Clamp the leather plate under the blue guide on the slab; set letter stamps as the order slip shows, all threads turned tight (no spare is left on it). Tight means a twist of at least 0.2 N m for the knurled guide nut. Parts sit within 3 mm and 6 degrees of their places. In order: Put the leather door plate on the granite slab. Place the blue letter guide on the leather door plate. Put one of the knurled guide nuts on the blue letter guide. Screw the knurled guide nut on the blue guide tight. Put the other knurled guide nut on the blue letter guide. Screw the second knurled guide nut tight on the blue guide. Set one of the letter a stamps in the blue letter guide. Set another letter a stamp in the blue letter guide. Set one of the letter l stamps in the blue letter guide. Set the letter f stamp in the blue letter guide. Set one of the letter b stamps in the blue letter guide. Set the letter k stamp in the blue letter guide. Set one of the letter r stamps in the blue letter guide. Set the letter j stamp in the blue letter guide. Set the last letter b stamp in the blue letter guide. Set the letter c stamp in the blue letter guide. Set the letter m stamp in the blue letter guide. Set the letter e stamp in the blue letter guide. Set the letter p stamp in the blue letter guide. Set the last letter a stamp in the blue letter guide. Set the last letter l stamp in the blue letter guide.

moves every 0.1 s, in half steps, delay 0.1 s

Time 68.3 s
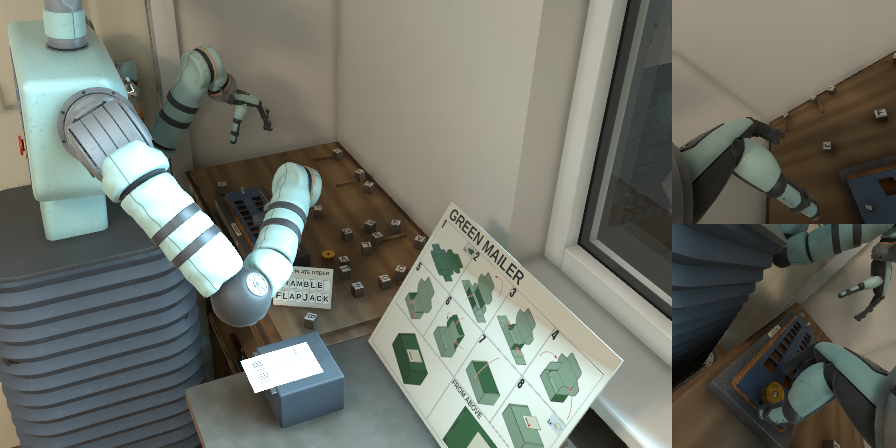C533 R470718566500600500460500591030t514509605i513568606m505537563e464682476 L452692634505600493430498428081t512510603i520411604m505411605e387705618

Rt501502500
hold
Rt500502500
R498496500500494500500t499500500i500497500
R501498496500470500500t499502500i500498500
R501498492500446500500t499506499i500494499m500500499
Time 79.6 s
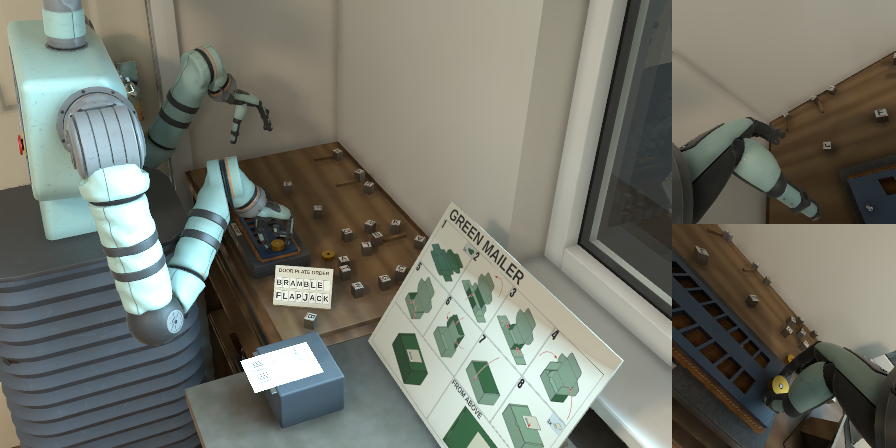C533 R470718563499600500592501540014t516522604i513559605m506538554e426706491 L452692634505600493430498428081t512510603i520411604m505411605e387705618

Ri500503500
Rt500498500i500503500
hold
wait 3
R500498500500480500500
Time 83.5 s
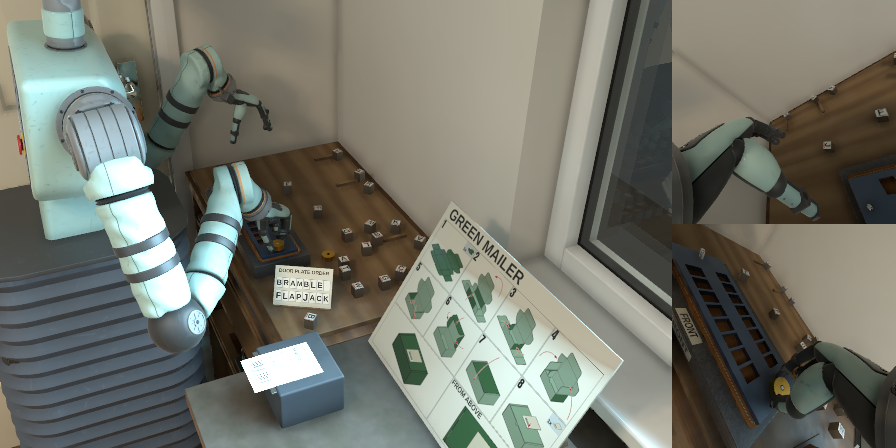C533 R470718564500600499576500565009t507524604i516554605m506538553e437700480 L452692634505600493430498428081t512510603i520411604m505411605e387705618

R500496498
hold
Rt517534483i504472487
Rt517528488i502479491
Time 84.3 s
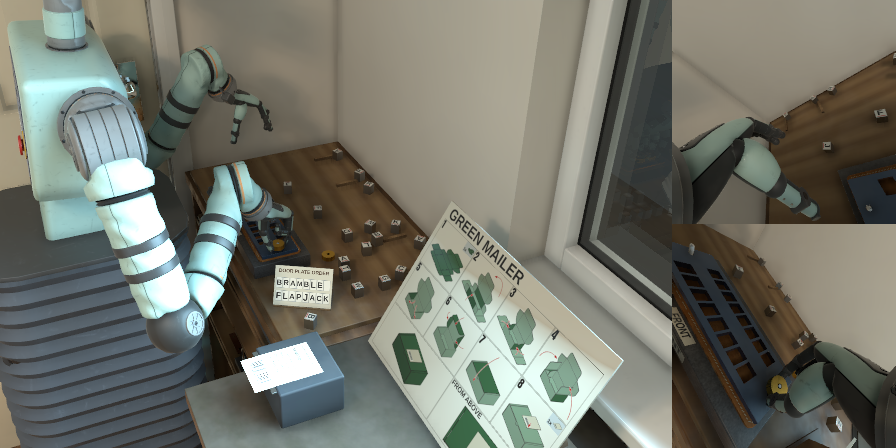C533 R471718563500600499578501563012t511523604i513556605m506538553e436701481 L452692634505600493430498428081t512510603i520411604m505411605e387705618

Rt506509498i501494499
R495496503500502500500t505507498i501495499
Rt504507499i500496499m500500501
R498496502500500500500t504506499
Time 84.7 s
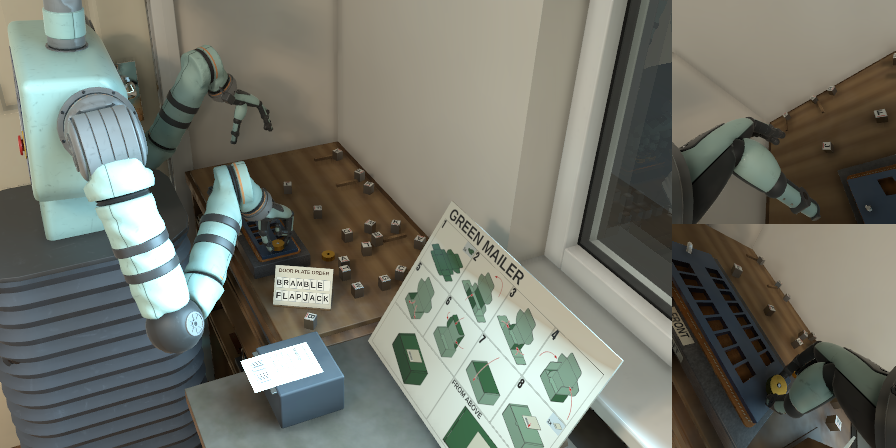C533 R471718563500600499578501562013t512522604i513557605m506538553e436701482 L452692634505600493430498428081t512510603i520411604m505411605e387705618

Rm500499502
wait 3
R498498500
hold
R498496502
hold
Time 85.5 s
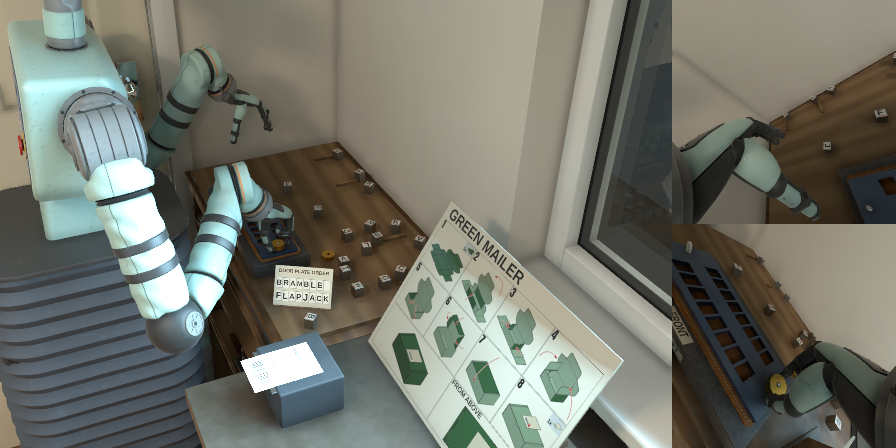C533 R471718563500600499578501563012t513522604i512557605m506537555e436701481 L452692634505600493430498428081t512510603i520411604m505411605e387705618

Rt502504500i500498500
R495498503t500501500i500499500
Rt500499500i500501500
R495498503t501499500i500501500
Rt501498500i500502500
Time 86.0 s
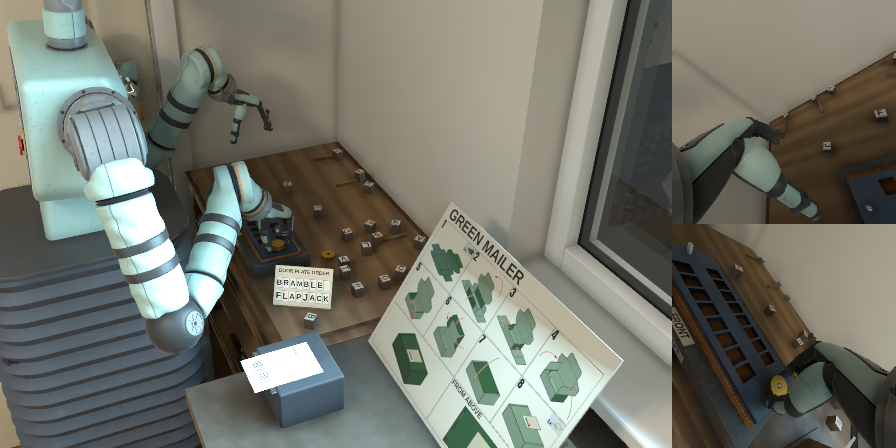C533 R471718563500600499578501563014t512520605i512558605m506537555e436701482 L452692634505600493430498428081t512510603i520411604m505411605e387705618

Rt501498500i500503500
Rt500497500i500503500
Rm500500503
Rt500498500m500500505
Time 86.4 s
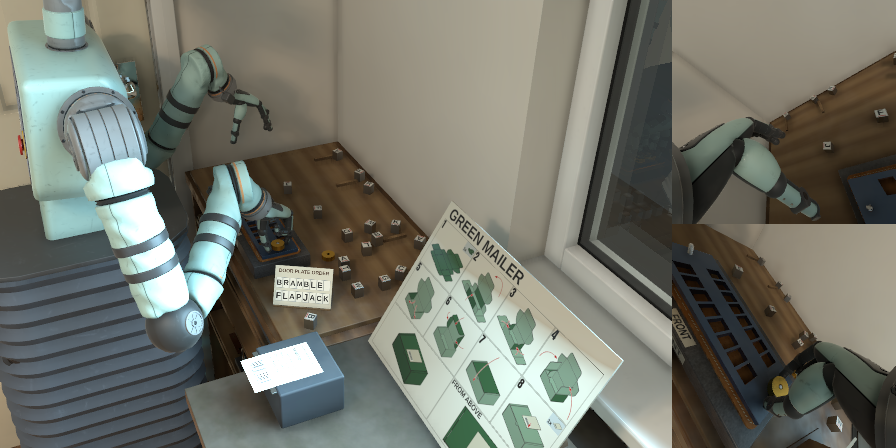C533 R471718563500600499578501563018t512518605i512561605m506537555e436701482 L452692634505600493430498428081t512510603i520411604m505411605e387705618

Rm500500505
Rm499500504
hold
R498496500500492500500m500500502
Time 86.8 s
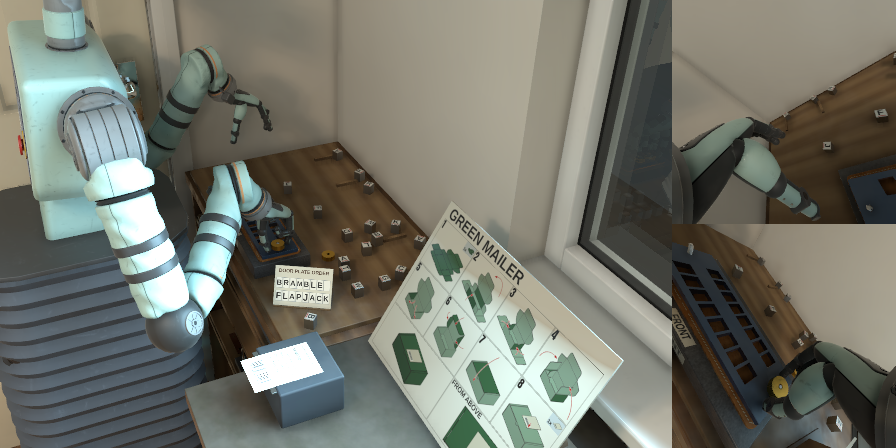C533 R471718563500600499578501563020t512517605i512562605m505537561e436701482 L452692634505600493430498428081t512510603i520411604m505411605e387705618

R498496500500464500500
R498498502500436500500m500500501
R498500500500414500500
R498498500502406500500
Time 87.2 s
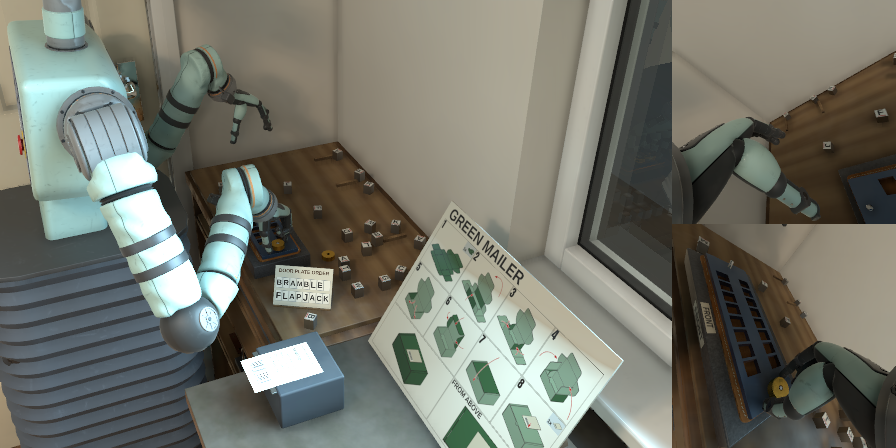C533 R470718564500600499552501585020t512517605i512562605m505536562e443696476 L452692634505600493430498428081t512510603i520411604m505411605e387705618

R500496500502414502500
R500496500502432502500
R500496500502464502500
hold
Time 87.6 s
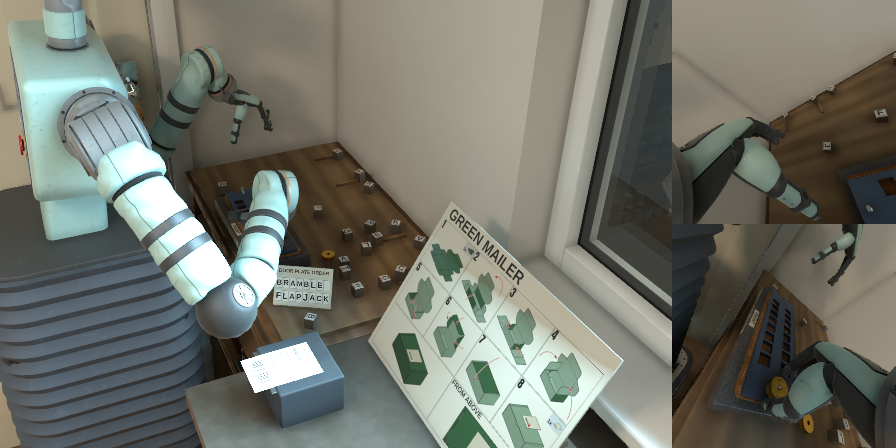C533 R471718564500600500498500600020t512517605i512562605m505536562e459682469 L452692634505600493430498428081t512510603i520411604m505411605e387705618

R496496501500498500500
R498498502
hold
Rt500505500i500496500
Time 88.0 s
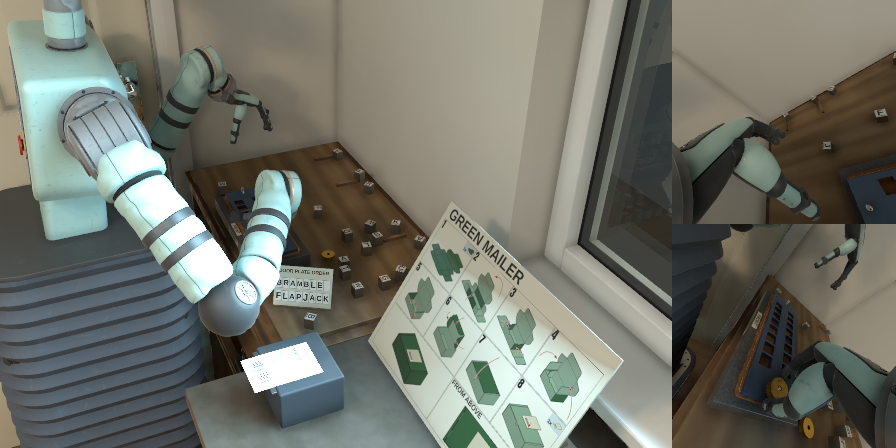C533 R470718564500600500496500600020t512517605i512562605m505536562e461681469 L452692634505600493430498428081t512510603i520411604m505411605e387705618

R498498498t500506500i500490500
R499498496i501490500
Rt500506499i501496499
Rt502517495i503487495m500500498
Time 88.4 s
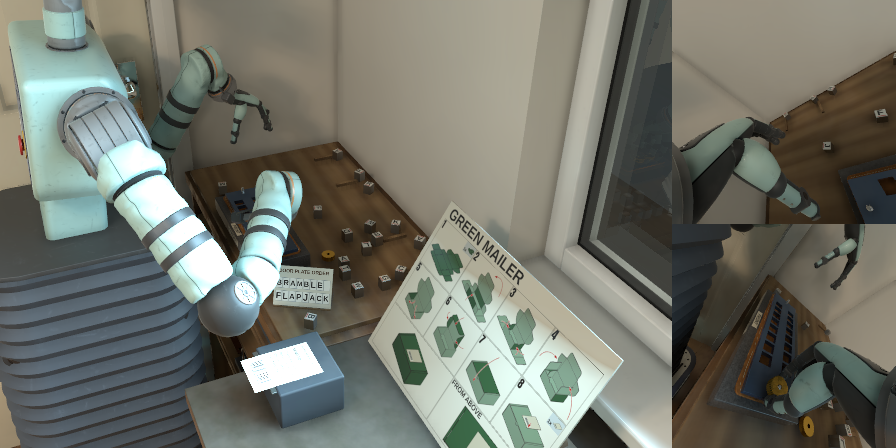C533 R471718563500600500496500600013t513520605i512556606m505536562e460681469 L452692634505600493430498428081t512510603i520411604m505411605e387705618

Rt503528488i504475488m500500497
R498498500t504531486i505471486
Rt503532486i503469485m500500497
R498498502500502500500m500500497
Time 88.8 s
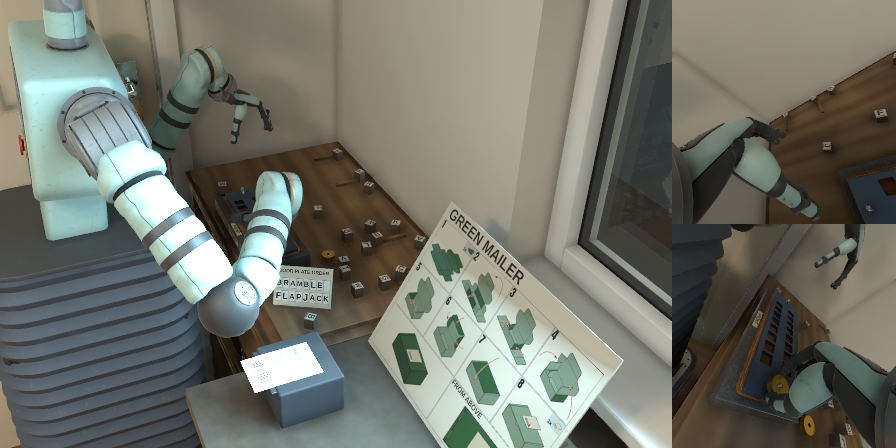C533 R471719563500600500496500600010t513524604i516555605m505536559e460681469 L452692634505600493430498428081t512510603i520411604m505411605e387705618

R502498502500516500500e488514502
R502496500500528500500t505532485m500500497
R502496500500532498500
R502498500500534498500
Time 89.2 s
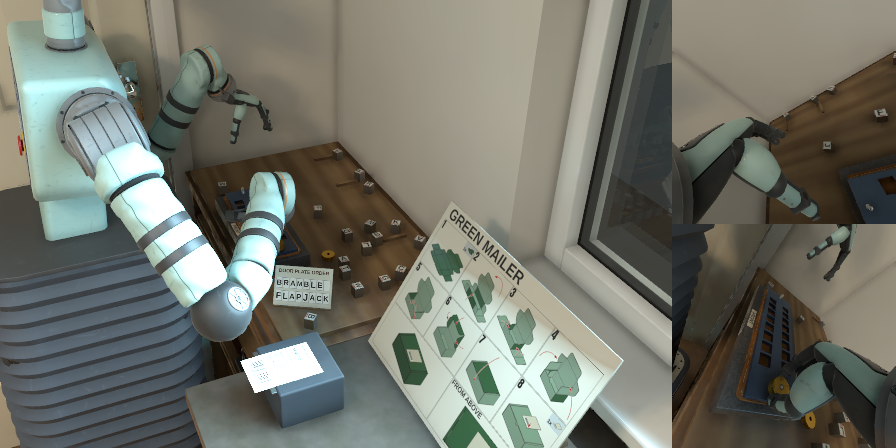C533 R470719563499600500510500600010t510523604i515555605m505537556e458683469 L452692634505600493430498428081t512510603i520411604m505411605e387705618

R502498500500534500500t509532485i503471485m500500498
R500498500498534500500
R500496500498534498500
R502498500500534498500t512532485m500501499
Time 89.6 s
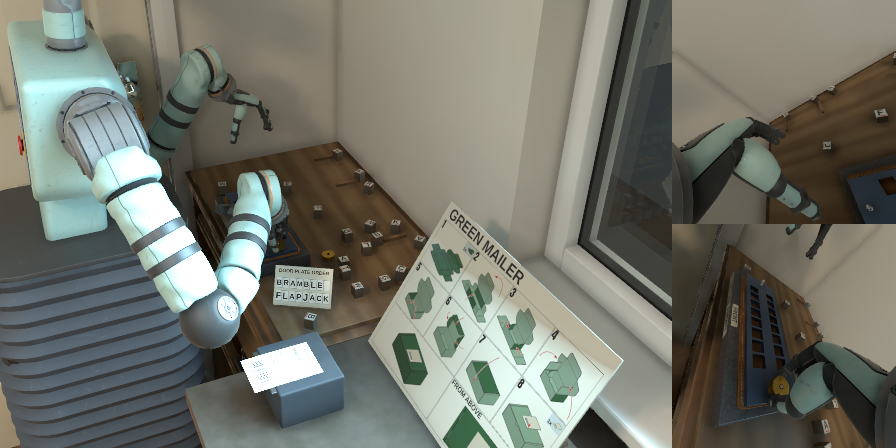C533 R470719563500600500534500594009t508524604i515554605m505537554e453688470 L452692634505600493430498428081t512510603i520411604m505411605e387705618

R500498500500534500500
R500496500500534500500
R500496498500534498500t515533484i503472486
R500496498500530498500t517533484
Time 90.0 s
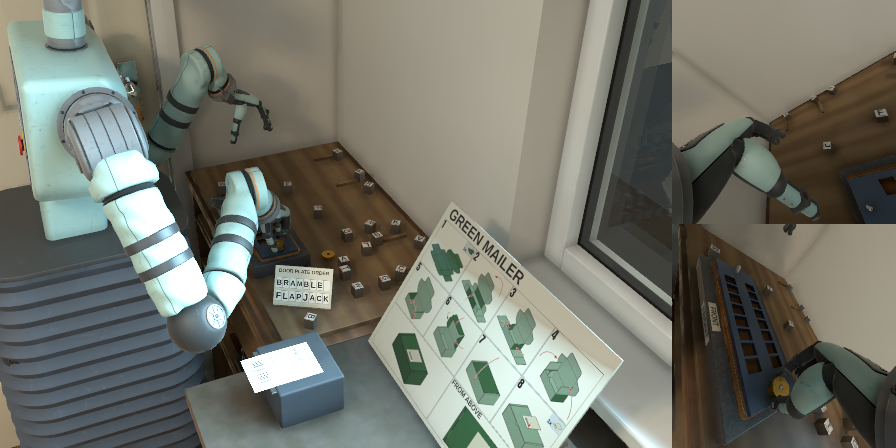C533 R470719564499600500556500583009t504524603i515554604m505538553e447693473 L452692634505600493430498428081t512510603i520411604m505411605e387705618

R500496498498518500500
Rt520533484
hold
hold
